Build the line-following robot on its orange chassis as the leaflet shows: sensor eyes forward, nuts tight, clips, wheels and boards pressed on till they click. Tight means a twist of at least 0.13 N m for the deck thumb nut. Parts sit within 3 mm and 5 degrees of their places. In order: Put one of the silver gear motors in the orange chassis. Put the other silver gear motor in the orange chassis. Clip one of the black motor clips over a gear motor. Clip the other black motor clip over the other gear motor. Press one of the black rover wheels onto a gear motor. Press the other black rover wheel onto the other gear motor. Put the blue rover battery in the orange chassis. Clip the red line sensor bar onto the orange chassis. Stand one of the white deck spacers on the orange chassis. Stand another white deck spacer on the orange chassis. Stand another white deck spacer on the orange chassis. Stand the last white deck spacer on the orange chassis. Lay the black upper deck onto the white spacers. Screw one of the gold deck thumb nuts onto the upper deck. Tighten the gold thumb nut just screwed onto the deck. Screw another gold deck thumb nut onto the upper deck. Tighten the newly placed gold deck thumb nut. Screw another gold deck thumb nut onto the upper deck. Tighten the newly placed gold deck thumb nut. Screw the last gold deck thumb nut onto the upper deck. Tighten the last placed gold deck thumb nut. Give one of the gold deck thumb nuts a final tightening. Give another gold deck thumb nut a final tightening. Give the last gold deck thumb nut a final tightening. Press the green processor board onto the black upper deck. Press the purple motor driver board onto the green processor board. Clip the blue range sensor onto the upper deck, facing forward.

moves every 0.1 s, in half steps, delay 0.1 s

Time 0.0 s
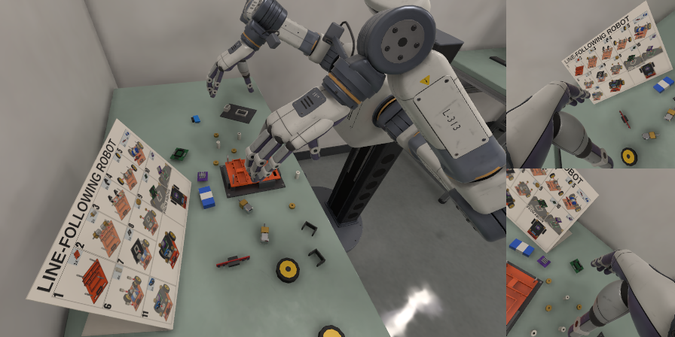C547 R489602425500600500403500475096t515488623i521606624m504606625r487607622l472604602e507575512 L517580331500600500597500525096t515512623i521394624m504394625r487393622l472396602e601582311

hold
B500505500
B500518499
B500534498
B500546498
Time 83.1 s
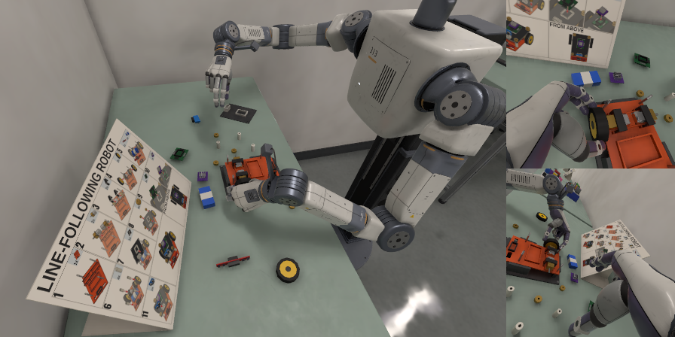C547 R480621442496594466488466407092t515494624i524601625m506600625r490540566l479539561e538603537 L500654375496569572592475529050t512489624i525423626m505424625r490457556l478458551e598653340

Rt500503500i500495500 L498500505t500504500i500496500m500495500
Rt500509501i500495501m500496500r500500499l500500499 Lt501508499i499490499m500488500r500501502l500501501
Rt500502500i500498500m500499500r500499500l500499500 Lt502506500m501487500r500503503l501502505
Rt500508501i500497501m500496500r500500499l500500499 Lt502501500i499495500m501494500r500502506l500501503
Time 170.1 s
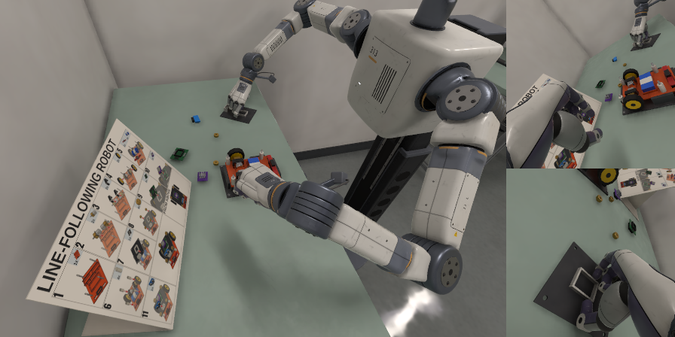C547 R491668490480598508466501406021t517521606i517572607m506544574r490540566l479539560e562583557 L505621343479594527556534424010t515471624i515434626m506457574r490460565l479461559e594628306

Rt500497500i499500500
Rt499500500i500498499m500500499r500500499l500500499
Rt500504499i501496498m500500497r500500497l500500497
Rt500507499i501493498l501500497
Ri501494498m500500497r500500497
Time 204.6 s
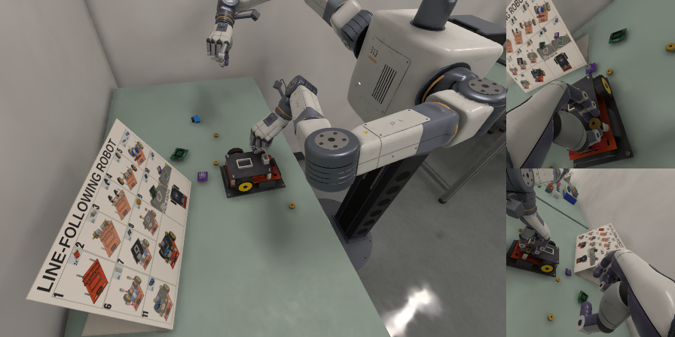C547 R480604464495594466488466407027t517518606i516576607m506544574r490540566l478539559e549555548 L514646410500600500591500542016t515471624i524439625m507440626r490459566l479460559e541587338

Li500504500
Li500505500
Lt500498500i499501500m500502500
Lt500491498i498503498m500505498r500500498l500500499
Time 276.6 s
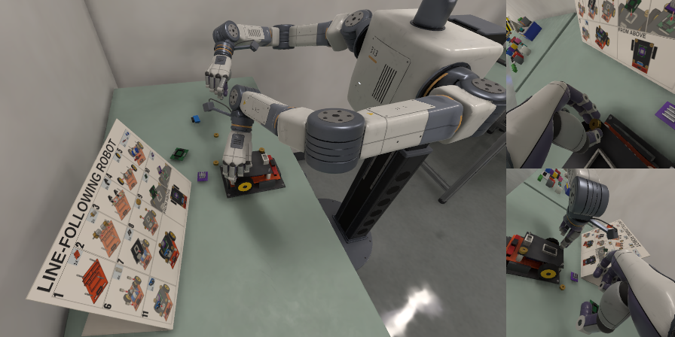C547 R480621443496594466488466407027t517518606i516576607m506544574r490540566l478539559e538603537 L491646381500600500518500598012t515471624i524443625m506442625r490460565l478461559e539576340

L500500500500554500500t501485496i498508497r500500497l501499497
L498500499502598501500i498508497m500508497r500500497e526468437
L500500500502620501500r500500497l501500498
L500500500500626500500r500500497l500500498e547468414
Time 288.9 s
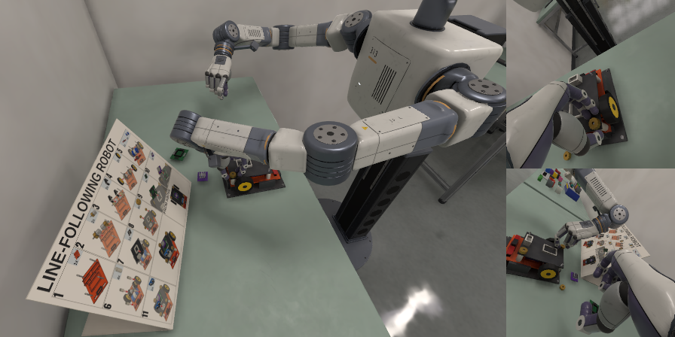C547 R480621443496594466488466407027t517518606i516576607m506544574r490540566l478539559e538603537 L491646381500600500413500451027t515475624i524433625m506432625r490458559l478459553e539585341

Lr500501503l500500503
L500500500500498500500r500500502l500500503
L500500500500464500500m500501500r500500502e516498463
L500502500500418500500r500500502
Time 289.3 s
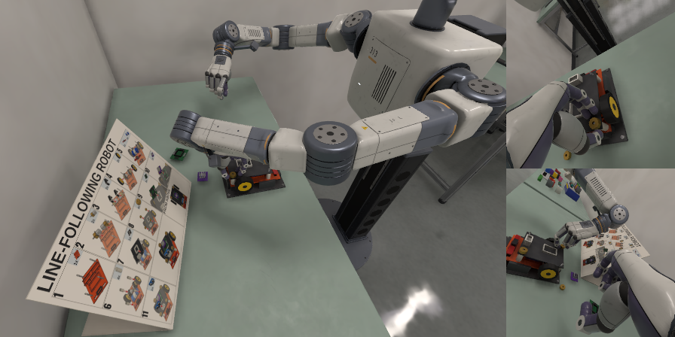C547 R480621443496594466488466407027t517518606i516576607m506544574r490540566l478539559e538603537 L491646382500600500414500448026t515473624i523433625m506432625r490459563l478461558e539585341

L499500497500390500500r500500502l500500501e552498392
L501500498502382501500
L500498500501380503500r500501501
L499498502501380503500r500501501e564476410
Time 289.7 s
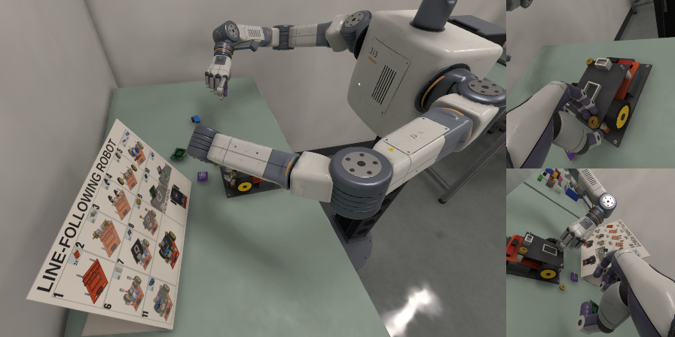C547 R480621442496594466488466407027t517518606i516576607m506544574r490540566l478539559e538603537 L491647381500600499474499403025t515473624i523433625m506433625r490459565l478461559e548585323

L499496502504398502500
L501496503504414502500e534446458
L502500501502424501500
L500500500502430501500e506424496
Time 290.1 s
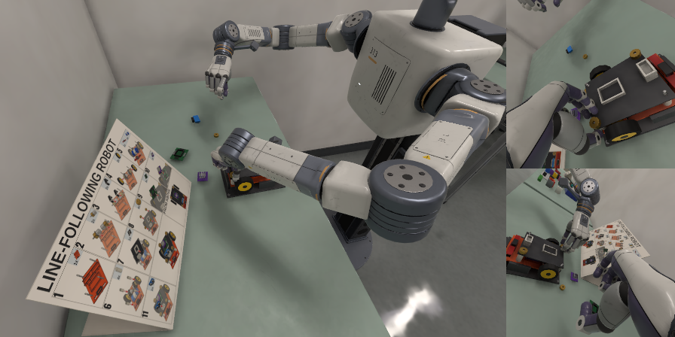C547 R480621443496594466488466407027t517518606i516576607m506544574r490540566l478539559e538603537 L491646382500600499542499409025t515473624i523433625m506433625r490460566l478461559e558578309

L500500500502438501500e500440504
L501498503500440500500e501466503
L502500501500440500500
L500500500500436500500
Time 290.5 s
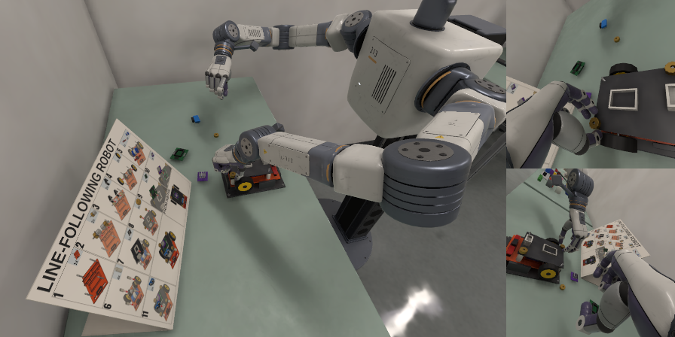C547 R480621443496594466488466407027t517518606i516576607m506544574r490540566l478539559e538603537 L491646382500600500578500437025t513473624i523433625m506433625r490460566l478461559e559567309

L500502500500428500500t503500501
L499502502500420500500
L501502503500408500500t504502501
L500502500500392500500t503503501e456522550
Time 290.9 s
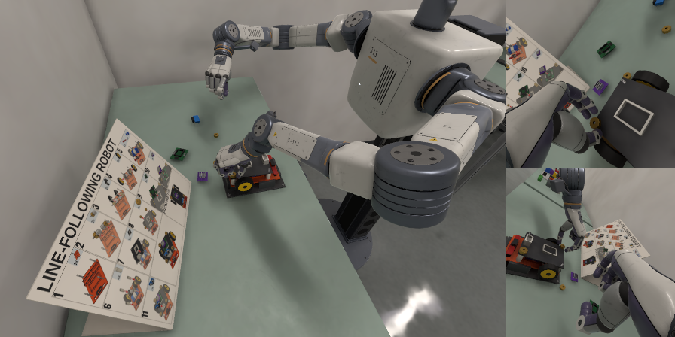C547 R480621443496594466488466407027t517518606i516576607m506544574r490540566l478539559e538603537 L491646381500600500599500484023t515472624i523433625m506433625r490460566l478461559e558569310

L498502499500384500500t501502500
L498500499498382499500t499500500
L500500500496380498500e443524588
L503500499496380498500
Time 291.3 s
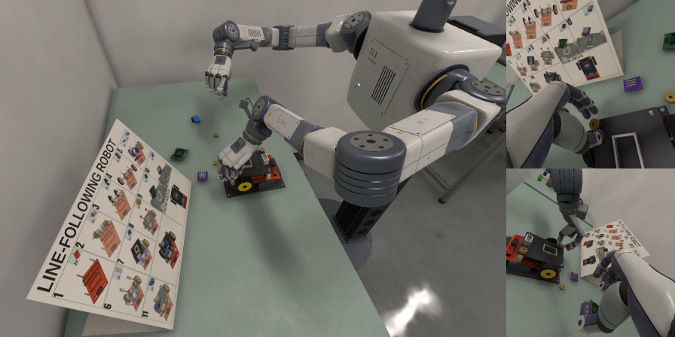C547 R480621443496594467488466407027t517518606i516576607m506544574r490540566l478539559e538604537 L490646381499600501580500560025t516474624i523433625m506433625r490460566l478461559e548574322

L502500501498410499500
L504502502499454497500
hold
L503500499499498497500
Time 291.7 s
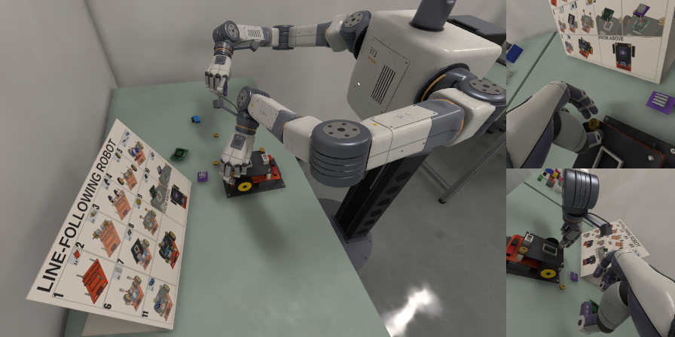C547 R480621443496594466488466407027t517518606i516576607m506544574r490540566l478539559e538603537 L490646381499600500540500592025t515473624i523433625m506433625r490460566l478461559e541579334

hold
Lt500495500i500504500m500504500
hold
Lt500495500i500504500m500504500
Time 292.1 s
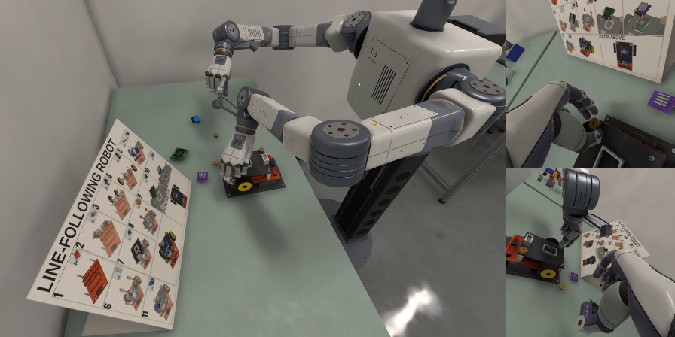C547 R480621443496594466488466407027t517518606i516576607m506544574r490540566l478539559e538603537 L491646381500600500539500592021t515471625i523435625m506435625r490460566l478461559e541579335

Lt499500500i500505500m500504500
Lm500504500
Li500505500m500504500
Li500505500m500499500
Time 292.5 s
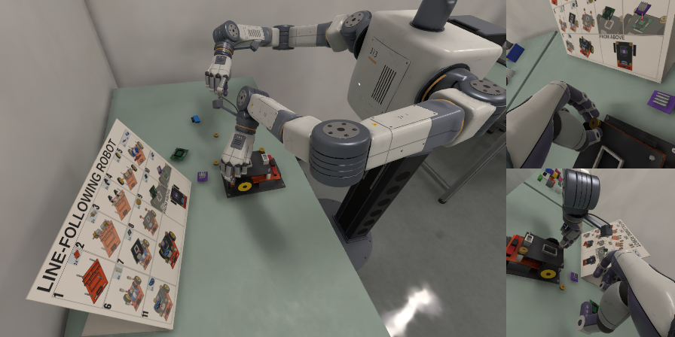C547 R480621443496594466488466407027t517518606i516576607m506544574r490540566l478539559e538603537 L491646381500600500539500592015t515470625i523440625m506440625r490460566l478461559e541579335

Lt500499500i500505500m500499500
Lt501494498i500501499m500502499
Lt501489497i499503498m500505498r500499498l501500498
L500500500500512500500t501490498m500505499r500500497
L500500500500554500500i499504499r500500497l501499497e516480463
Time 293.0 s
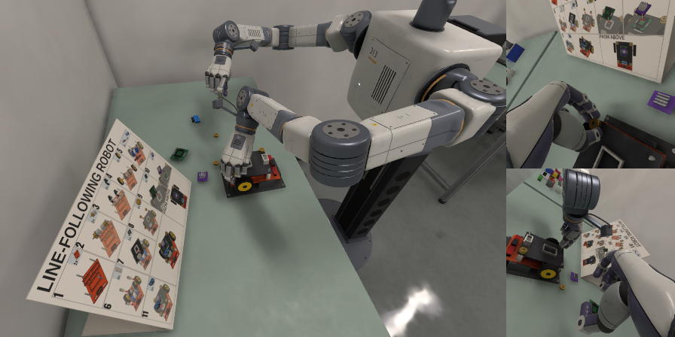C547 R480621443496594466488466407027t517518606i516576607m506544574r490540566l478539559e538603537 L491646381500600500539500592013t515469624i524442625m507440625r490460566l479461559e541579335

L498500499500598500500t501490497i499505498m499505498r500500497
L501500498502620501500t500488496i499506498r500500497l501500498e547468414
L501502498502624501500t500487496m500506498r500500497l500500498
L500502500500624500500t500485496i499506498m500506498r500500497l500500498e561476418
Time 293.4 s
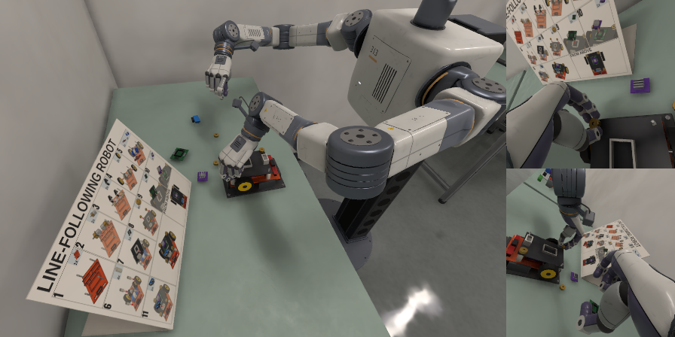C547 R480621443496594466488466407027t517518606i516576607m506544574r490540566l478539559e538603537 L491646381501600500583500555011t516468624i524443625m506441625r490460562l479460556e547574323

L500500500500620500500t500484495i499507497m500507497l500500498
L500500500502600501500t500483495i498508497r500499497l500499498e543470453
L500500500502580501500t500484495l500499498
L500500500502570501500e509464495
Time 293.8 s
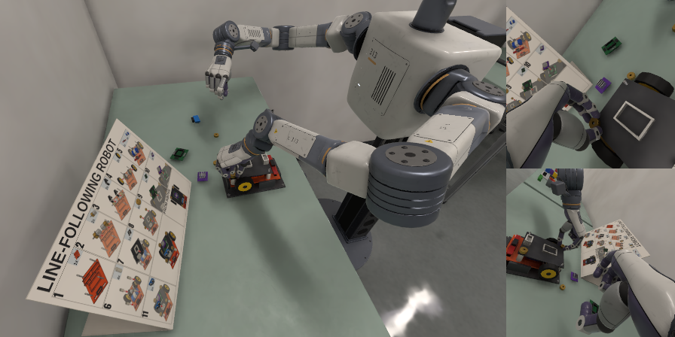C547 R480621443495594466488466407027t517518606i516576607m506544574r490540566l478539559e538604537 L491647381500600499597499476011t516468624i524443625m506441625r490460559l479460553e557569310

L500502500503564499500r499499499l500499499
L498500499503560499500
L498500499500556500500e503526493
L498500499500556500500t499487496i499507498m500507497r500499499e507566485
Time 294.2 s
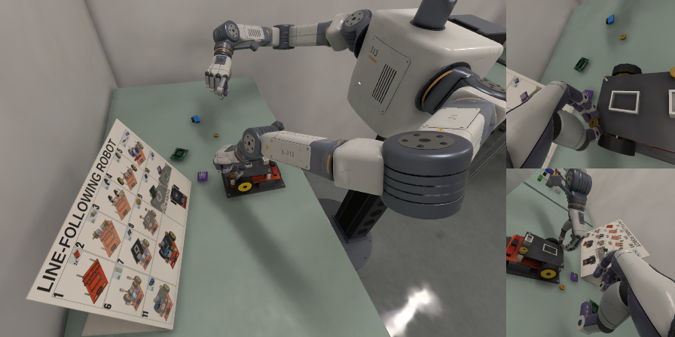C547 R480621443496594466488466407027t517518606i516576607m506544574r490540566l478539559e538603537 L491647382500600500576500435011t516468624i523443625m506441625r490458557l478458551e559564310

Re500502500 L498500499500556500500t499485495e508588488
L497500501502568501500t499484495m500508497r500499499e499602502
L498500499500580500500i498508497e488598521
L498502499500592500500
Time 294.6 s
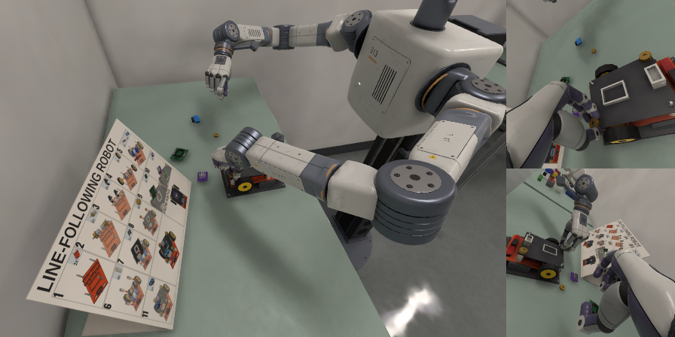C547 R480621443496594466488466407027t517518606i516576607m506544574r490540566l478539559e538603537 L491646382500600500543500410011t516468624i524443625m507441625r490458556l478458551e560579308

L498502499500606500500
L498502499500620500500e433510591
L498502499498626499500
L497500501498614499500
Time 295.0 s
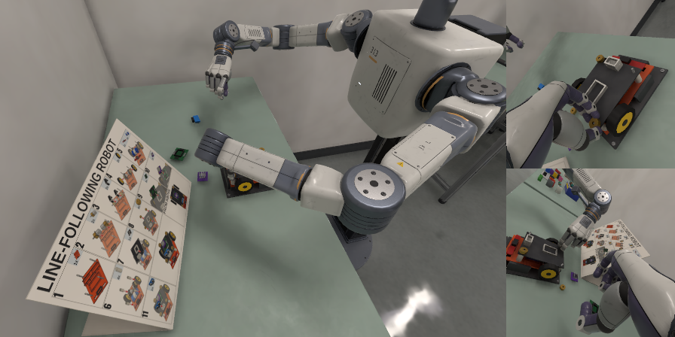C547 R480621443495594467488466407027t517518606i516576607m506544574r490540566l478539559e538603537 L491647381499600501471500404011t515468624i523443625m507441625r490457556l478458551e551589320

L499500502499570497500
L499500502498528499500
hold
hold
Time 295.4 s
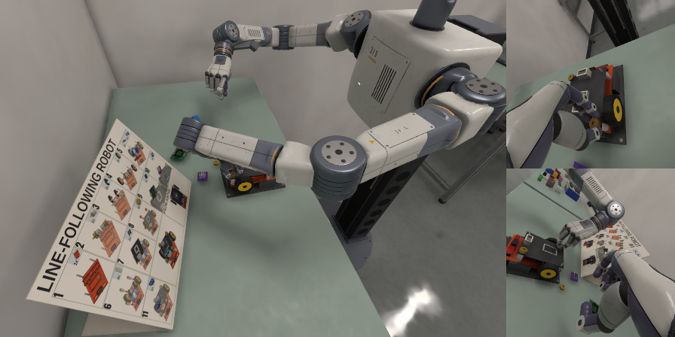C547 R480621443496594466488466407027t517518606i516576607m506544574r490540566l478539559e538603537 L491646382500600501426501433011t515468624i523443625m507441625r490457556l478458551e543589334

Lt499487496i499506498m499507497
Lt498489496i499505498m499506497
Lt499492498i500504499m500504498
Lt500498500i500501500m500501500
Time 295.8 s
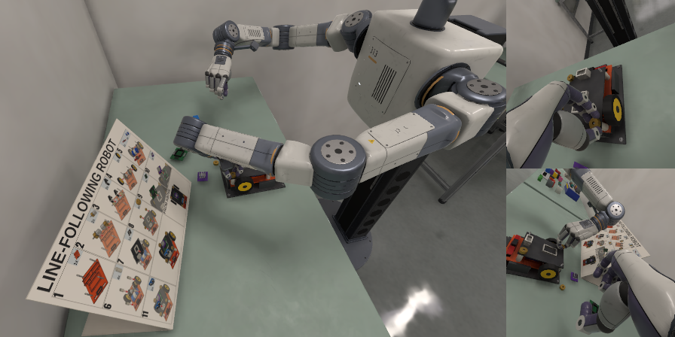C547 R480621443496594466488466407027t517518606i516576607m506544574r490540566l478539559e538603537 L491647382500600501426500433012t515468624i524442625m506441625r490457556l478458551e542589335

Lt500501500i500499500m501499500
Lt500503500i499497500m500497500
Lt500505500i500493500m500494500r500500501
Lt500505500i500491500m500492500r500502503l500502504
L501500498t500502500i500494500m500495500r500502506l500501503
Lr500501504l501503504
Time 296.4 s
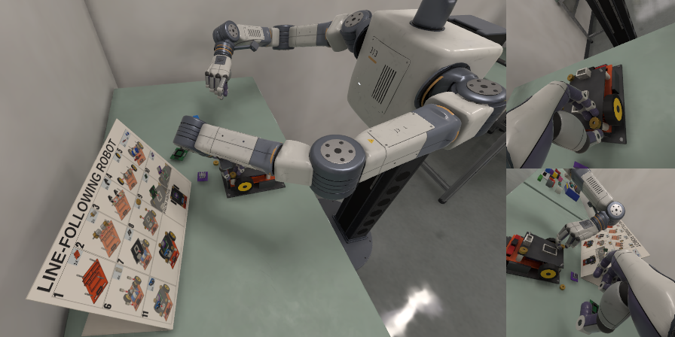C547 R480621443496594466488466407027t517518606i516576607m506544574r490540566l478539559e538603537 L491647382500600500426500433023t515473625i524436625m507435625r490458557l478459552e542589335

Ll501501504
Lm500501500r500500502l501501504
L500500500500488500500
L497500501500446500500r500500502l500500502e525500450
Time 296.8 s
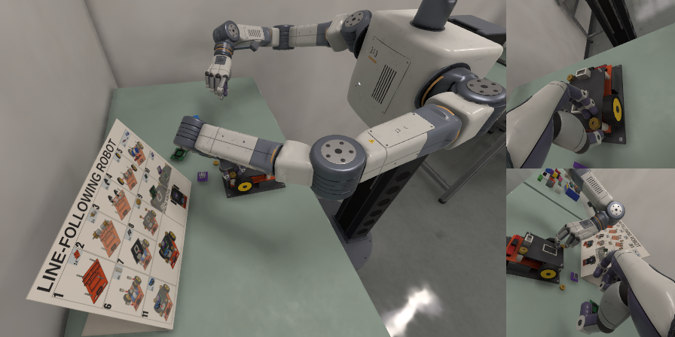C547 R480621443496594466488466407027t517518606i516576607m506544574r490540566l478539559e538603537 L491646382500600500426500433026t515474625i523433625m507433625r490459562l479461557e542589335

L498502499500402500500r500500502
L501500498500380500500r500500502e565498393
L503498499502378501500r500500502
L502498501502388501500e560468419
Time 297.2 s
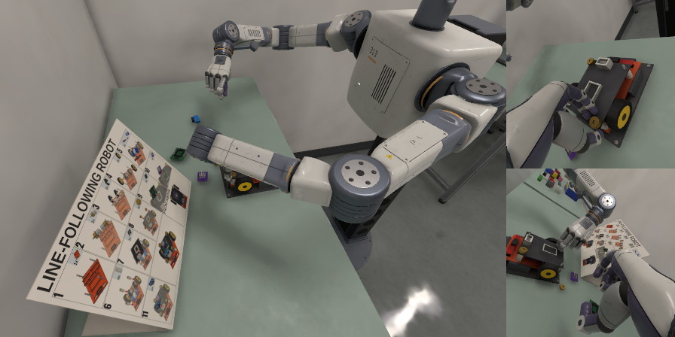C547 R480621443496594466488466407027t517518606i516576607m506544574r490540566l478539559e538603537 L491647382500600499474499403025t515474625i523433625m507433625r490459565l479461559e551589320

L498498504502400501500e540430445
Re499496502 L498498504502412501500e520402470
L500500500502426501500
L501502498502436501500
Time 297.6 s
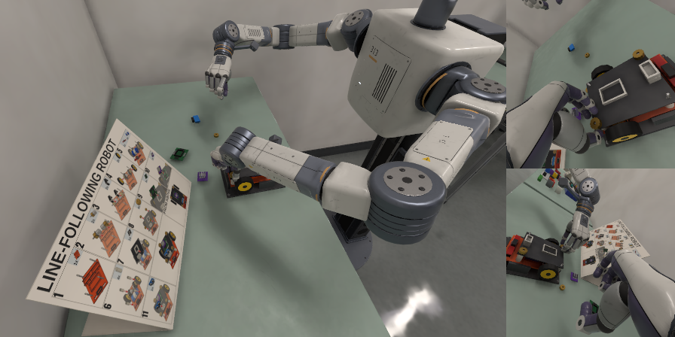C547 R480621443496594466488466407027t517518606i516576607m506544574r490540566l478539559e538603537 L490646382500600499545499411025t515474625i523433625m507433625r490459566l479461559e559576309

L501498498502442501500
L502500501500442500500
L504500502500438500500t501500500e495492506
L501502503500434500500
